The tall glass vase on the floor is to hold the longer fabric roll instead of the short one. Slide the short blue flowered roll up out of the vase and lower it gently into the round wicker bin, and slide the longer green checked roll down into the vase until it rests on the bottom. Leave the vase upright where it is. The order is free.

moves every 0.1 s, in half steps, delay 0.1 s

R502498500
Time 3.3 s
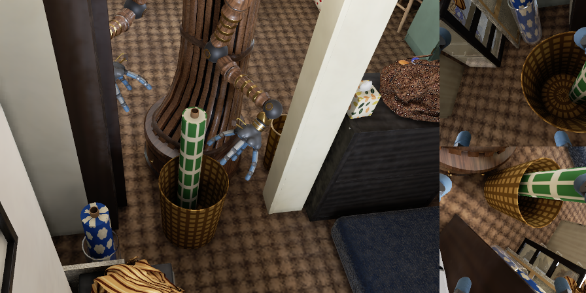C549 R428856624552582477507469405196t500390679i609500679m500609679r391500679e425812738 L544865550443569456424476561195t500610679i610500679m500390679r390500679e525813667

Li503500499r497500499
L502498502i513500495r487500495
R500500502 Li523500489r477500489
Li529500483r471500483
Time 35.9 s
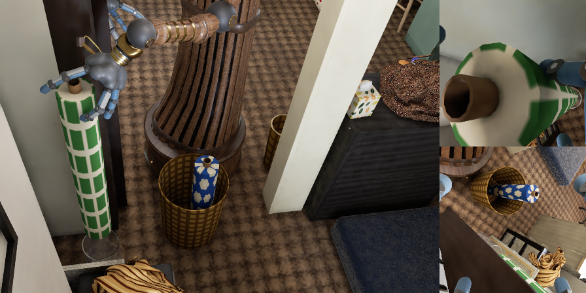C549 R427772624552582477507469405196t500390679i609500679m500609679r391500679e425728739 L414738490436570467453499588096t500558678i616500677m500443678r384500677e520719594

L496558494
L502538496
L504518500
hold
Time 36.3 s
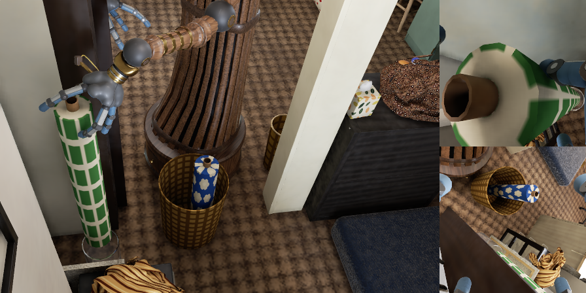C549 R427772624552582477507469405196t500390679i609500679m500609679r391500679e425728739 L412751488437570466453500588096t500558678i616500677m499443679r384500677e520719594

hold
hold
hold
hold
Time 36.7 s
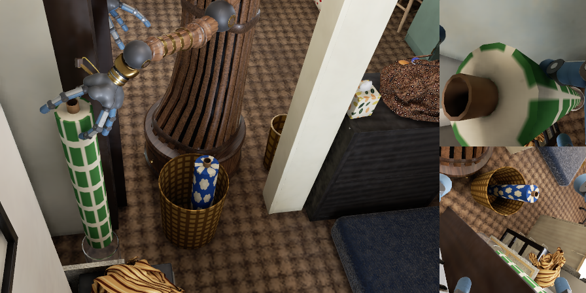C549 R427772624552582477507469405196t500390679i609500679m500609679r391500679e425728739 L412753488437570466453500588096t500558678i616500677m499443679r384500677e520719595

hold
L504492502m505539486
hold
hold
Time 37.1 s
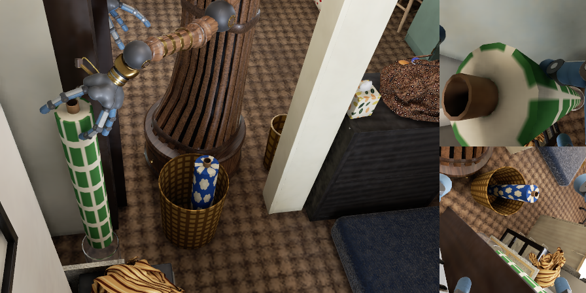C549 R427772624552582477507469405196t500390679i609500679m500609679r391500679e425728739 L412753488437570466453500588096t500558678i616500677m499443678r384500677e520719595

L504492502
R502502502 L504496502
R502510502e503514492 L504504502e498508494
R502522502e503528492 L504518502e498522494
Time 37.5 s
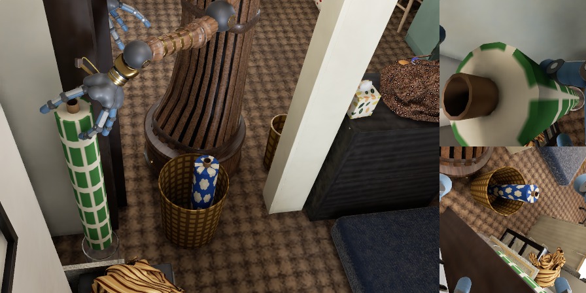C549 R427772624552582477507469405196t500390679i609500679m500609679r391500679e425728739 L412753488437570466453500588096t500558678i616500677m500443678r384500677e520719594

R502534502e503538492 L504530502e498534496
R502542502e502542494 L502538502e498538498
R502548502e502544494 L502542504e498540498
R502548502e502544494 L504540504e498540498
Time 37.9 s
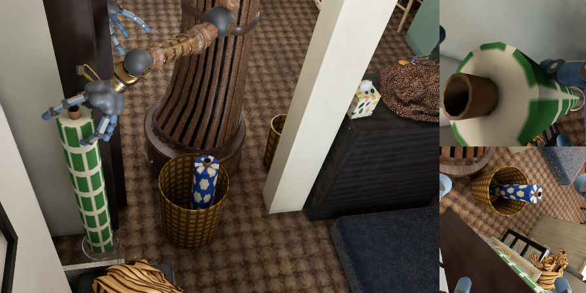C549 R427781624552582477507469405196t500390679i609500679m500609679r391500679e425737739 L412762488437570466453500588096t500558678i616500677m501443678r384500677e520728595

R504542504e502542494 L504534502e498538496
R504538504e502542494 L504532502e498536496
R502538502e503542492 L504532502e498536496
R502536502e501542492 L504532504m503539486e498538496
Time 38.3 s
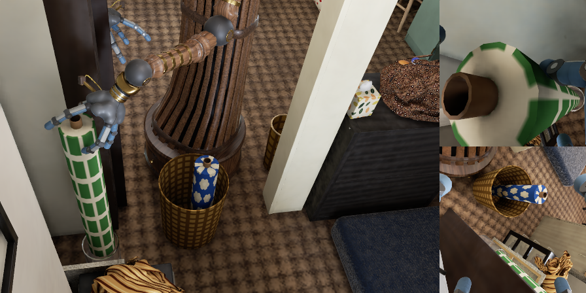C549 R428790624552582477507469405196t500390679i609500679m500609679r391500679e425744739 L412770488437570466453500588096t500558678i616500677m501443678r384500677e520735595

R502536502e501542492 L502530502e498538496
R502538502e503542492 L502532502e496538496
R502540502e503542492 L504534502e498538496
R502538502e503542492 L504534502e498538496
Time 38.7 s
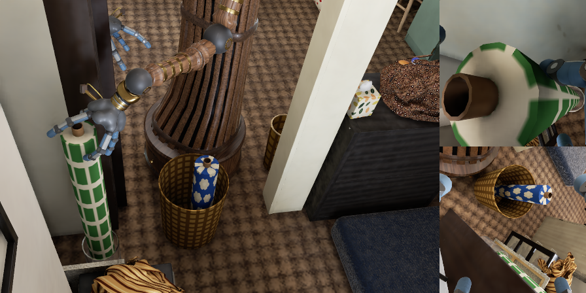C549 R428800624552582477507469405196t500390679i609500679m500609679r391500679e425755739 L412780488437570466453500588096t500558678i616500677m500443678r384500677e520746595

R502538502e503542492 L504532502e498538496
R502538502e503542492 L502532502e498538496
R502538502e503542492 L502532502e498538496
R502536502e501542492 L504530502e496538496
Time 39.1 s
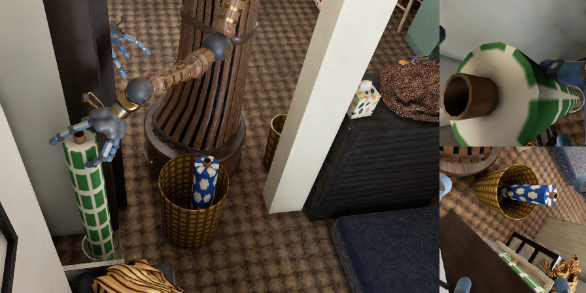C549 R427808624552582477507469405196t500390679i609500679m500609679r391500679e425762739 L412788488437570466453500588096t500558678i616500677m500443678r384500677e520753594

R502528502e501542492 L504522502e496538496
R502516502e503532492 L502510504e498526496
L502498504
hold
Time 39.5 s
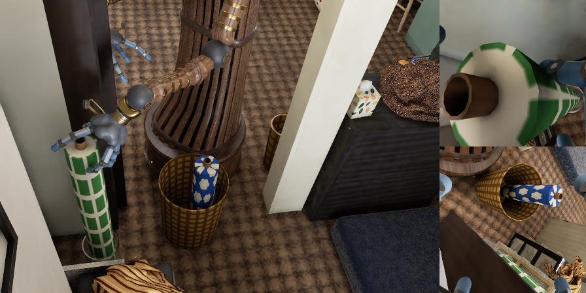C549 R427814624552582477507469405196t500390679i609500679m500609679r391500679e425771739 L412795488437570466453500588096t500558678i616500677m500443678r384500677e520761594

hold
hold
hold
L504496502
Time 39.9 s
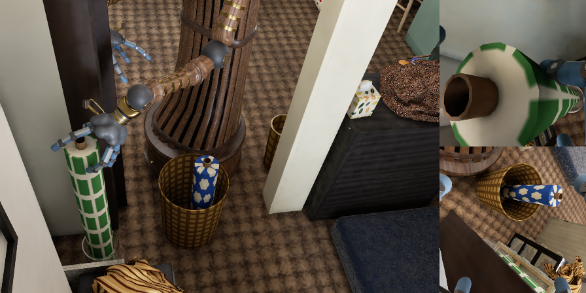C549 R427814624552582477507469405196t500390679i609500679m500609679r391500679e425770738 L412795488437570466453500588096t500558678i616500677m500443678r384500677e520761594

L504498502
L504508502
L502520502500498500500
L502538502500496500500
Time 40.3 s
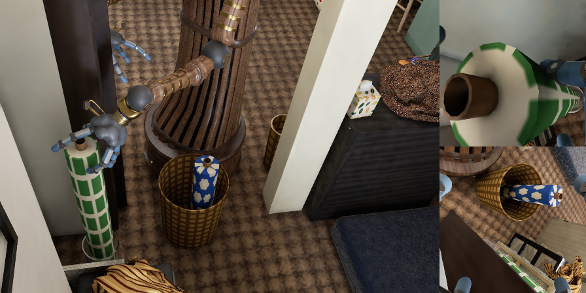C549 R427814624552582477507469405196t500390679i609500679m500609679r391500679e425771738 L413796488437570466453500588096t500558678i616500677m500443678r384500677e520761594

L502556502498494502500
L504578504498490502500
L502596506500486500500
L502608506500488500500
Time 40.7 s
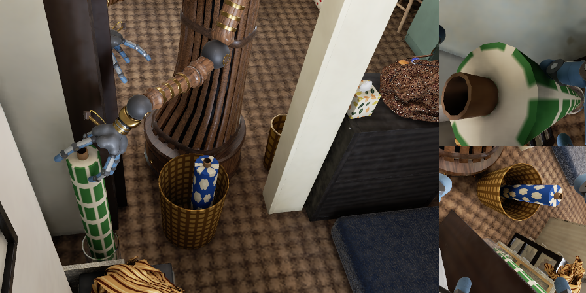C549 R427814624552582477507469405196t500390679i609500679m500609679r391500679e425771738 L412810488438569463448500586096t500558678i616500677m500443678r384500677e520762597

L502614504498492500500
L504612504
L504602504
L504586502500498500500
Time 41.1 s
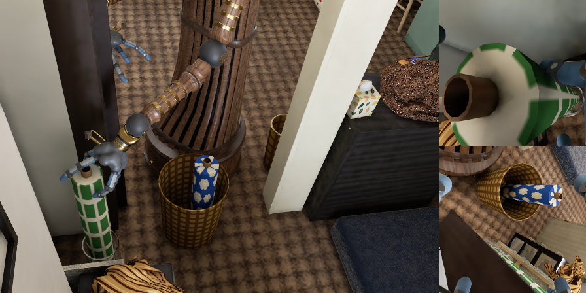C549 R427814624552582477507469405196t500390679i609500679m500609679r391500679e425771738 L412836488441570459443500582096t500558678i616500677m500443678r384500677e517761596

L504570502
L504546502
L504526502
L504510502
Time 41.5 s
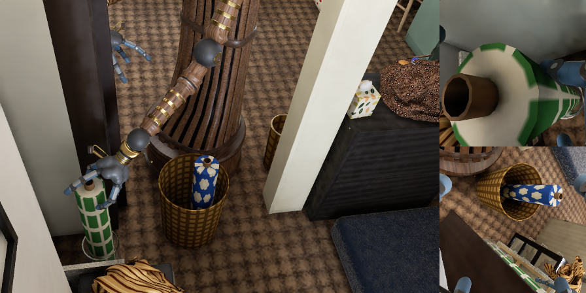C549 R427814624552582477507469405196t500390679i609500679m500609679r391500679e425770739 L412853488441570459442500582096t500558678i616500677m500443678r384500677e512756590

L504502504
L504502504
hold
hold
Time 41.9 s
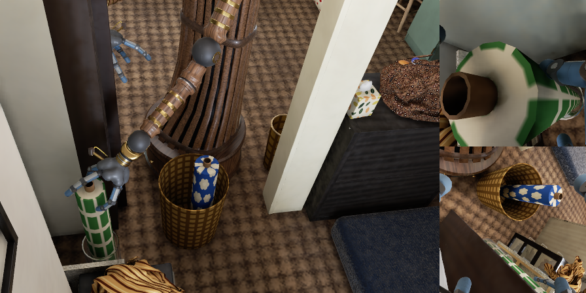C549 R428814625552582477507469405196t500390679i609500679m500609679r391500679e425770738 L412855488441570459442500582096t500558678i616500677m501443678r384500677e511755589

hold
L504494502500500500500m501539486
hold
hold
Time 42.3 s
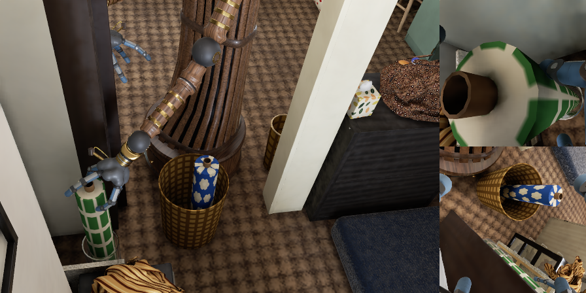C549 R427814624552582477507469405196t500390679i609500679m500609679r391500679e425771738 L413855488441570459442499582096t500558678i616500677m502443678r384500677e511755589

L500494502
L504492502
L504494502
hold
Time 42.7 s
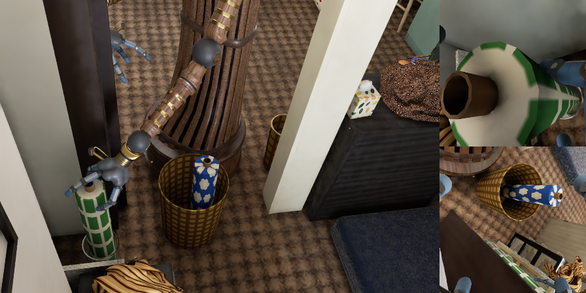C549 R427814624552582477507469405196t500390679i609500679m500609679r391500679e425771738 L413855488441570459442499582096t500558678i616500677m501443678r384500677e511755589

Lm501539486
hold
hold
L504494502
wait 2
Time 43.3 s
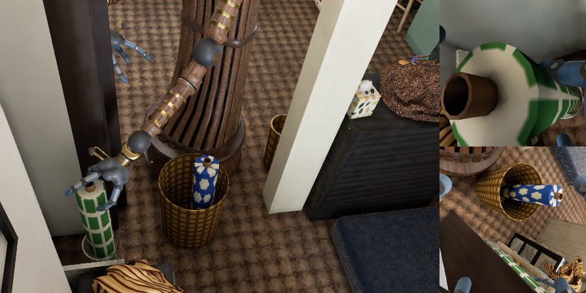C549 R427814624552582477507469405196t500390679i609500679m500609679r391500679e425771738 L413855488441570459442499582096t500558678i616500677m501443678r384500677e511755589

hold
L498500504500498500500t500481495m501528492
L496504504498496500500t500494499m500508499
L500504504t500501500m499500500
L504504504500496500500t500501500m499499500
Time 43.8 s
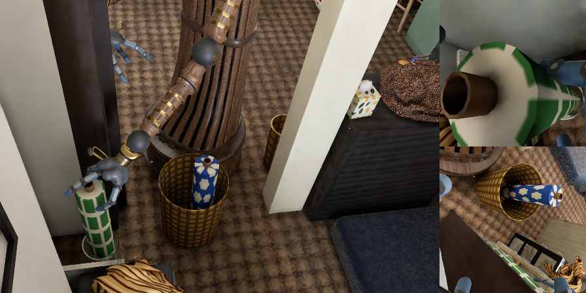C549 R428814624552582477507469405196t500390679i609500679m500609679r391500679e425770738 L412855488442569457441500581098t500559678i616500677m501441679r384500677e510755589

Lt500502500m499499500
L504500504500498500500t500502500m500499500
L506480504t500506500i507500497m500494500r493500496
L507460509t500511500i516500491m500487499r483500491
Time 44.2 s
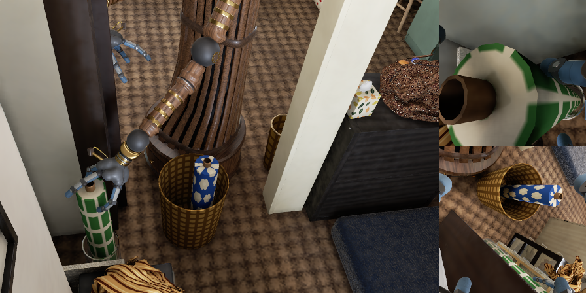C549 R427814624552582477507469405196t500390679i609500679m500609679r391500679e425771738 L412855488443569456440500580102t500561678i616500677m500439679r384500677e510755590

L515438511500502500500t500515500i517500490m500482499r478500486
L523426516t500517500i516500489m500481499r481500487
L531418520t500513500i512500492m500487500r489500491
L540412527500502500500i509500494r491500492
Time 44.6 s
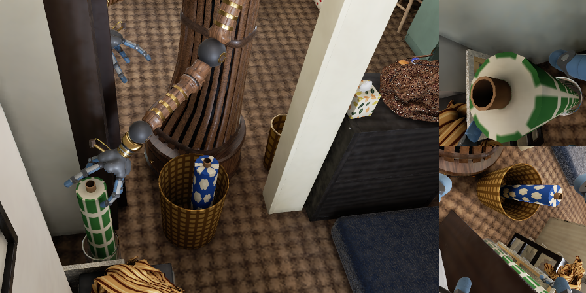C549 R427814624552582477507469405196t500390679i609500679m500609679r391500679e425771738 L415843490443570457440500580137t500578679i633500667m500421678r364500666e518763599

L544408531i506500495r495500496
L546412531i505500496r495500496
L544424529500502502500
L534446524500504500500
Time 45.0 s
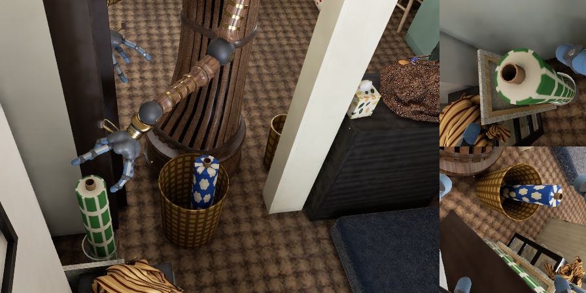C549 R428814624552582477507469405196t500390679i609500679m500609679r391500679e425771738 L425824497442570457441500581150t500585679i644500659m500415678r358500661e527770611

L523466516500504500500
L512484507r499500499
hold
L500498500
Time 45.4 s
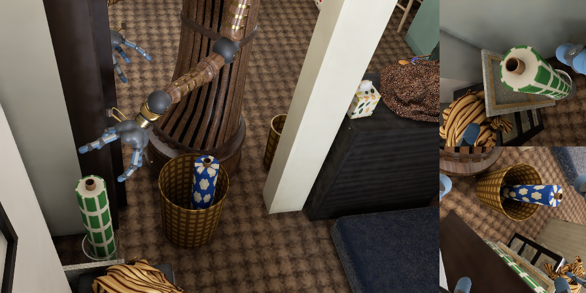C549 R428814624552582477507469405196t500390679i609500679m500609679r391500679e425771738 L430816501441570459442500582150t500585679i646500658m500415678r354500658e531771615

hold
hold
hold
hold
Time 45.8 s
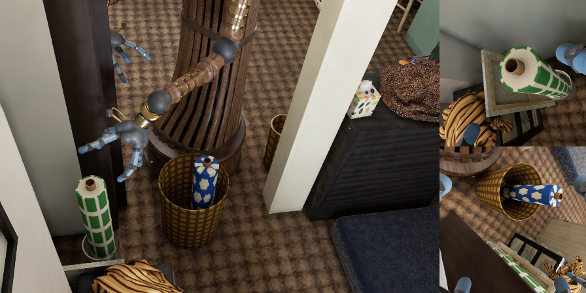C549 R427814624552582477507469405196t500390679i609500679m500609679r391500679e425771738 L430816500441570459442500582150t500585679i646500658m500415678r354500658e531771615

hold
hold
hold
hold
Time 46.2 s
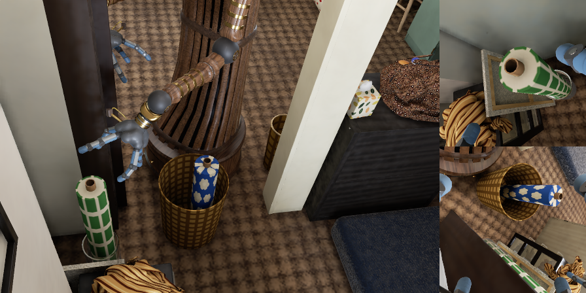C549 R427814624552582477507469405196t500390679i609500679m500609679r391500679e425771738 L430816500441570459442500582150t500585679i646500658m500415678r354500658e531771615

hold
hold
hold
hold
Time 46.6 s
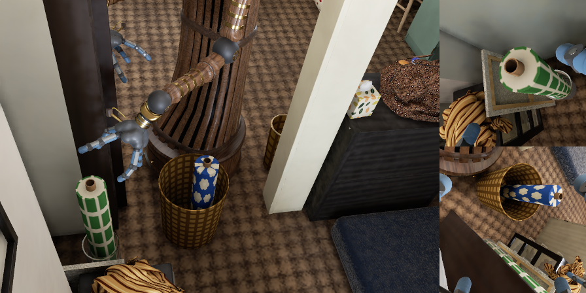C549 R427814624552582477507469405196t500390679i609500679m500609679r391500679e425771738 L430816500441570459442500582150t500585679i646500658m500415678r354500658e531771615

hold
hold
hold
hold
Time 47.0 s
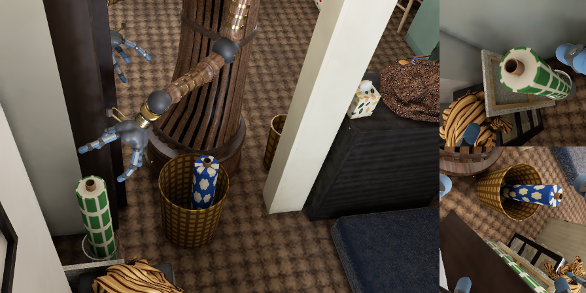C549 R427814624552582477507469405196t500390679i609500679m500609679r391500679e425771738 L430816500441570459442500582150t500585679i646500658m500415678r354500658e531771615

done
